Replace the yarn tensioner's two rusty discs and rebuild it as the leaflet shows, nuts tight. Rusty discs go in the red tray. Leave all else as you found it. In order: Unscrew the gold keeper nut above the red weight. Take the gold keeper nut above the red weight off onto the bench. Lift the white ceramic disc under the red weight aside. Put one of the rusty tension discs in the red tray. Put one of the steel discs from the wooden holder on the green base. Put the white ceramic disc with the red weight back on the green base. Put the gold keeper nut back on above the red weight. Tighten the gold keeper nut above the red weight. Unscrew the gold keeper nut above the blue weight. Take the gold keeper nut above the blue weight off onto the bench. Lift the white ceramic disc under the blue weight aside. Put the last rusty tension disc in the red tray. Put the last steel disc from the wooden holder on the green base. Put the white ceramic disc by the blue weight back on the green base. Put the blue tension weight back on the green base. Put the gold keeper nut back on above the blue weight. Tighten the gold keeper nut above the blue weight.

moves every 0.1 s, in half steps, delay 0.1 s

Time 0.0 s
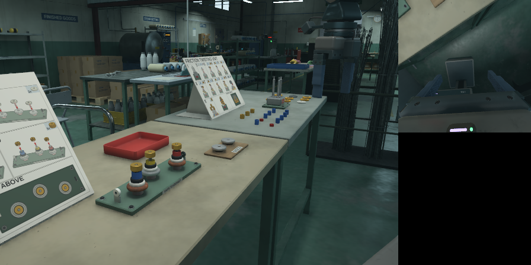C516 R578531436500600501579499561110e608440360

hold
B501500504
B502500516
B505500533
R497500499 B507500549
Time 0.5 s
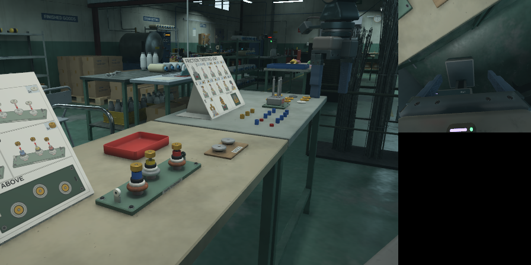C516 R575531436500600501578500563110e607440360

B509501561
B510501568
B511501572
B511501572
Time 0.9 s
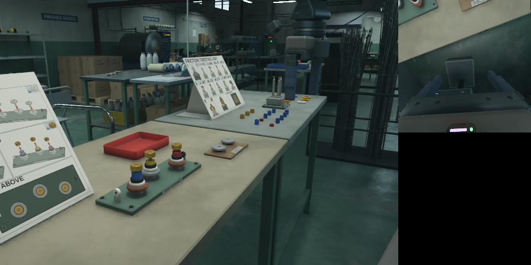C516 R555531429500600501565499576110e601440360

B511501568
B509501560
B507500549
B505500535
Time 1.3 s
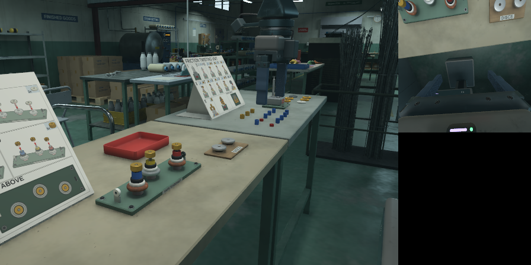C516 R536531418500600501549499587110e595440359

B503500519
hold
R503500501
hold
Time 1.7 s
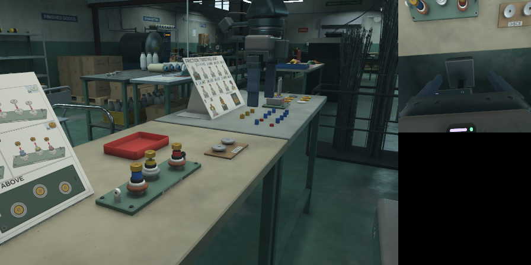C516 R532531414500600501545499589110e592440359

hold
hold
R483506510500536500500
R465514520499572498460
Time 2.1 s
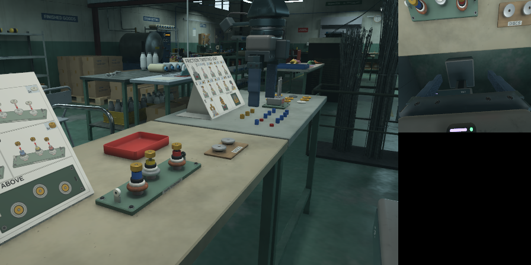C516 R532531414500600501545499589110e593440359

R453520528497592499460
R452518529500598500460
R452518529500602500465
R450520530500604500500
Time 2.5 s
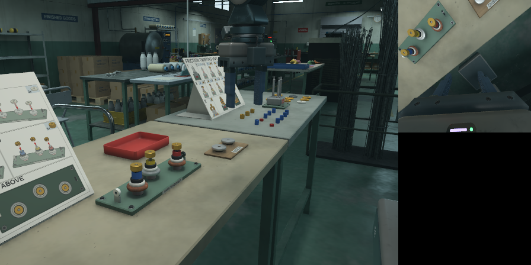C516 R522534420500600500592500538047e584442366

R450520530502604499500
R452518529502604499500
R452518529502604499500
R450520530501604502500
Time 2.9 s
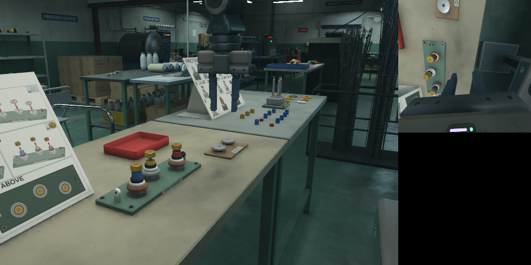C516 R512538426501600500593499463036e573445372

R450522530501604502500
R452522529500604500500
R452522529502604499500
R452524529502604499500
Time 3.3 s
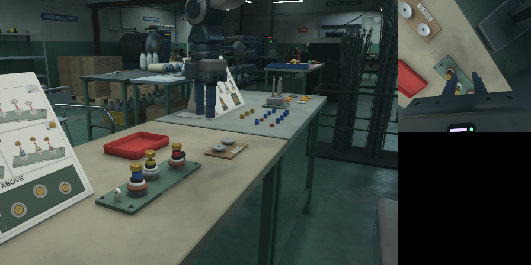C516 R502542432500600499550499413036e561451376

R453528528500604500500
R455532527500604500500
R459536525502604499500
R463540521502598499500
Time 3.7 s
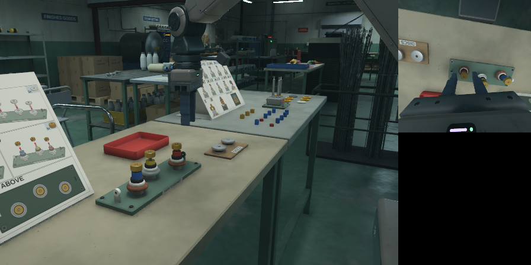C516 R491549439500600499466499406036e549459379

R474544514502568499500e449538495
R483544510501534502500e458532491
R492526506
R499508503500502500500
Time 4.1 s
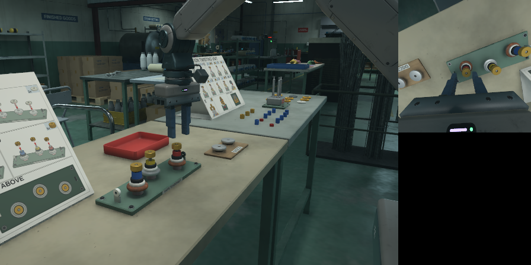C516 R486558441500600500430500429036e538467378

hold
hold
hold
hold
R497512497e488508492
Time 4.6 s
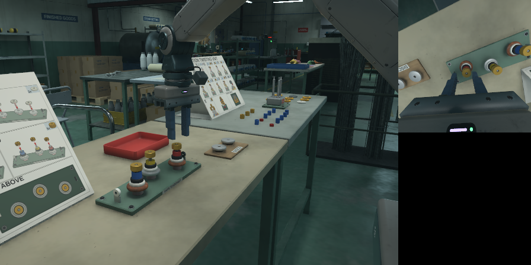C516 R486558442500600500430500429036e537468378

R492524497e476516487
R492532497e474520486
R497530499e477520488
R501522502e485514491
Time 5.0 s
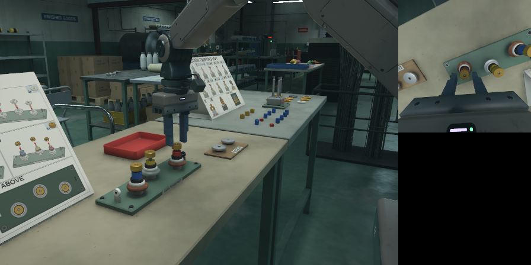C516 R484563441500600500430500429036e533470376

Re496504495
R500502500
hold
R502500499500500500464
hold
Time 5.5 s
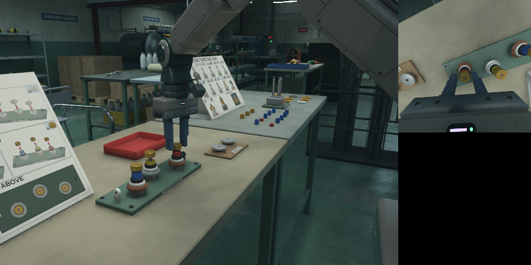C516 R484565441500600500430500429036e531472375

hold
hold
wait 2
R501500502500452500500
R500500500500404500500
